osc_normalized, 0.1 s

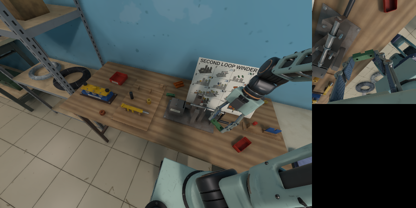R 331 -34 154, -21 19 -96, -65 -76 -1, 63. Base. Camera -11 161 642, 56 21 -80, 34 -94 0

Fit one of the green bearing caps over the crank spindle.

[0.096, 0.055, 0.052, 0.044, 0.008, -0.237, 0.22, 0.000, 0.000, 0.000]
